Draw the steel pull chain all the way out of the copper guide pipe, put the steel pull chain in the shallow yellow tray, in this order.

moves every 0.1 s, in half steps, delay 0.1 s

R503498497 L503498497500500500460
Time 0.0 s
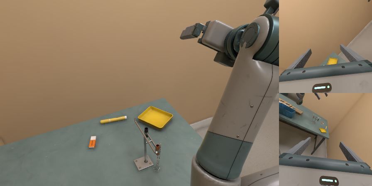C533 R668580463408537487472460587128e777619443 L548554392492536593590544491128e535609304

L497502500500496497460
L490508501500490497460
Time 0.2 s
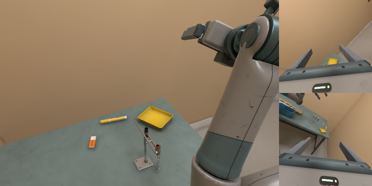C533 R668580463408537487472461587128e777619443 L548555392492536593590543491090e535609304

L476520507500480492460
L463530511499470487460
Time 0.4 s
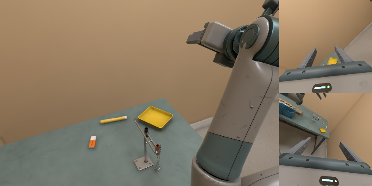C533 R668580462408537487472461587128e777619443 L546556392488536592591542495052e535610304

L453540512500462483479
L447544512499456482500
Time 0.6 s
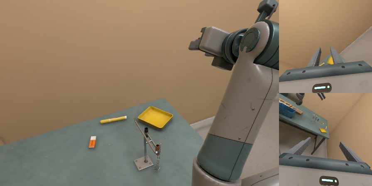C533 R668580462408537487472461587128e777619443 L542559393481537591593537504031e536611304

L446548510499454482500
L448550509499454482500
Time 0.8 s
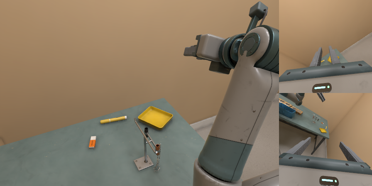C533 R668580462408537487472461587128e777619443 L538563394472539588593532516031e537613304

L449552508499454482500
L450554506500454480500
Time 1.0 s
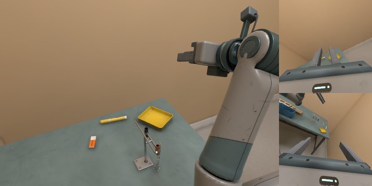C533 R668580462408537487472461587128e777619443 L533568395463541583592527528031e537614303

L453554503499454479500
L456558501499454479500
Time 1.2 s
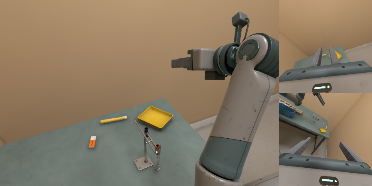C533 R668580462408537487472461587128e777619443 L529572396455543578589522539031e537614303

L459560498498454480500
L462562495499454482500e495482486
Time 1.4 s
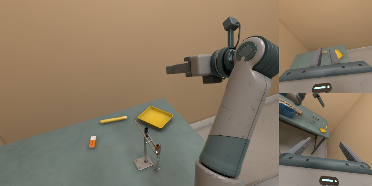C533 R668580462408537487472461587128e777619443 L525577396448546572585517551031e537613302

L465564492499454482500e492468477
L471566487499456482500e491456470
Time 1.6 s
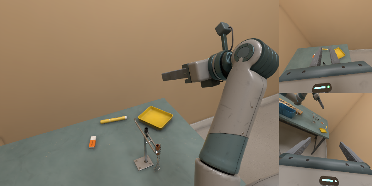C533 R668580463408537487472461587128e777619443 L522583396442549564578513561031e537612301

L476568481498456480500e486444469
L483570477498456480500e485438473
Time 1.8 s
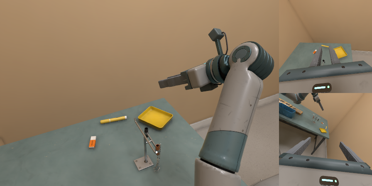C533 R668580462408537487472461587128e777619443 L520588395437553557571509570031e536608298

L492568474499454479500e482430478
L499568470500454480500e483424486
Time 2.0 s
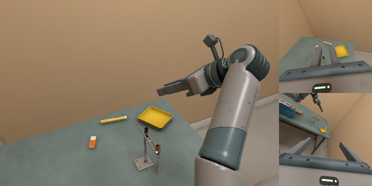C533 R668580462408537487472461587128e777619443 L518594393433557548561505579031e535603296

L508566465499454479500e482420490
L512566461498456480500e484424498
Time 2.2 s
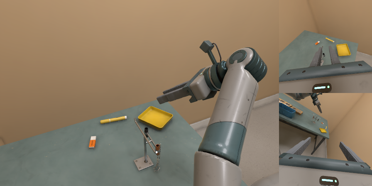C533 R668580463408537487472461587128e777619443 L518600390431561540551502586031e534597295

L516564459498456480500
L518564458498454480500
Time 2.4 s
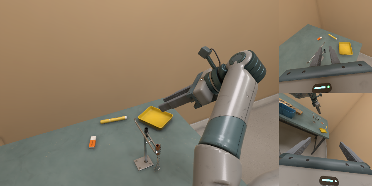C533 R668580462408537487472461587128e777619443 L520606387430565531540500592031e532592295

L516564459499454479500
L515564458499454479500
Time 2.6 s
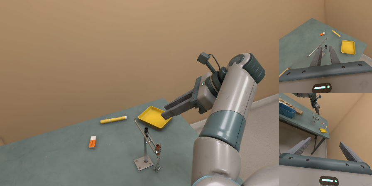C533 R668580462408537487472461587128e777619443 L521611384431569521528498596031e531587296

L512566461499454479500
L511566462498456480500
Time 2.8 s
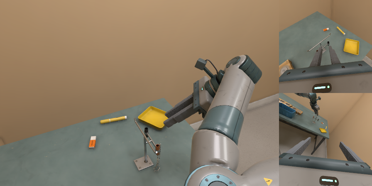C533 R668580463408537487472461587128e777619443 L522617381433573513515497599031e531583298

L506568466498456480500
L503568469499454479500
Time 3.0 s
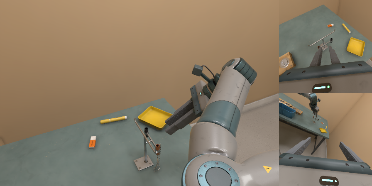C533 R668580462408537487472461587128e777619443 L522622379436576504502497600031e530577299

L498568472499454479500
L493566476499454479500
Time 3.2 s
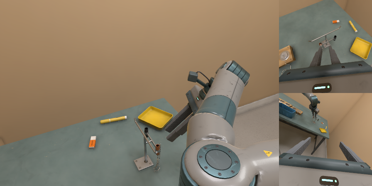C533 R668580462408537487472461587128e777619443 L522628376440580495489497599031e530570301

L489562480499460482500
L489552486499466484500
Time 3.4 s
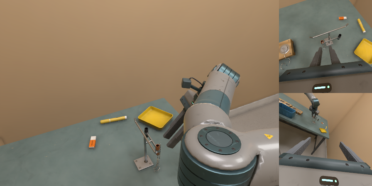C533 R668580462408537487472461587128e777619443 L521634375446583488477499597031e530565304

L486546488500476489500
L485540490
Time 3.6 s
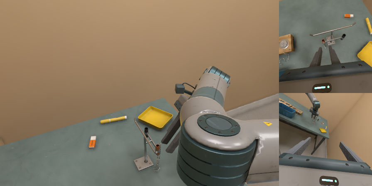C533 R668580463408537487472461587128e777619443 L520638374450585483469500595031e530562306

L482538490
L482534490
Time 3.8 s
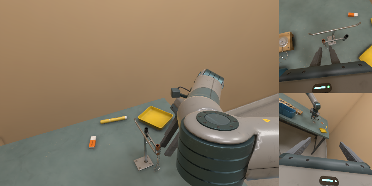C533 R668580463408537487472461587128e777619443 L518641373451586482466500594031e530564305

L486526491
hold
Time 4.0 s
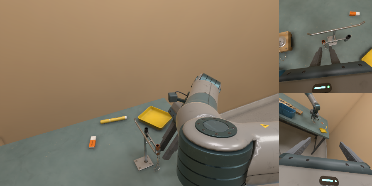C533 R668580462408537487472460587128e777619443 L517644373452586482466500594031e529566304

hold
L501498499
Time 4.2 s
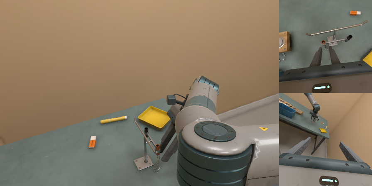C533 R668580462408537487472461587128e777619443 L516645372451586482466500594031e529566304

hold
hold
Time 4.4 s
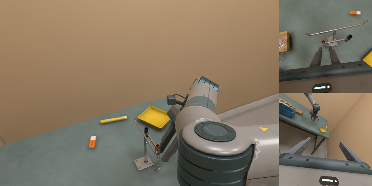C533 R668580462408537487472461587128e777619443 L516645373451586483467500594031e529566304

L503496497500500500470
hold
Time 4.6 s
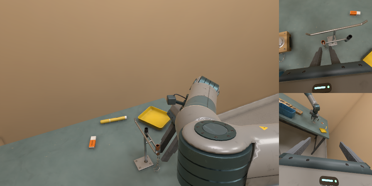C533 R668580463408537487472461587128e777619443 L516645373451586483467500594026e529566304

hold
hold
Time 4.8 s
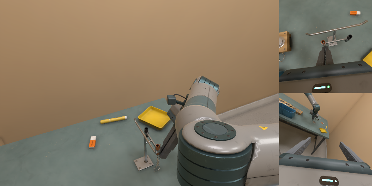C533 R668580462408537487472461587128e777619443 L517645373451586482467500594004e529566304

L500498497
hold
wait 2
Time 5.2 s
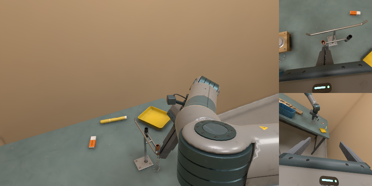C533 R668580462408537487472461587128e777619443 L516645373451586482467500594004e529566304

L503496497
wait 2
L504494496
L506492494
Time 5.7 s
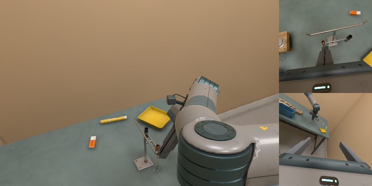C533 R668580462408537487472461587128e777619443 L516645373451586482467500594004e529566304

hold
hold
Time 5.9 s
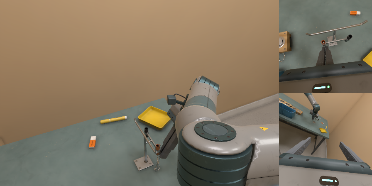C533 R668580462408537487472461587128e777619443 L517645372452586483467500594004e530567304

L501496496
hold
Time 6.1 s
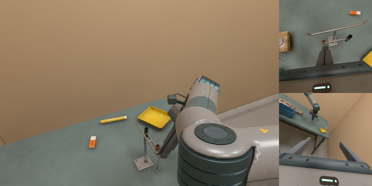C533 R668580462408537487472461587128e777619443 L517644372451586482467500594004e530567304

hold
L508482500
L517466503
L524446505
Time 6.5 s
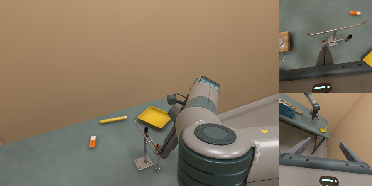C533 R668580462408537487472461587128e777619443 L517644372451586482467500594004e530566304

L524434505
L516416502
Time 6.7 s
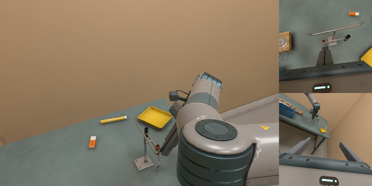C533 R668580462408537487472461587128e777619443 L519639373451586483467500594004e530564304

L506400500
L494386497500500500500e507452490
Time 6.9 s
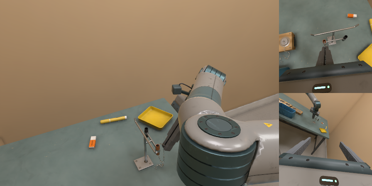C533 R668580463408537487472461587128e777619443 L520633374451586483467500594004e530563304

L489378494e514412486
L487374493e527364485
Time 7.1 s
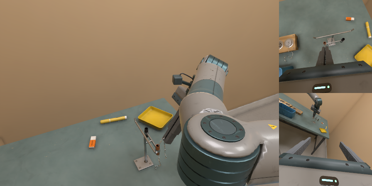C533 R668580462408537487472461587128e777619443 L520624374452586483467500594004e531558303

L490372490e544332488
L492370491e553336488
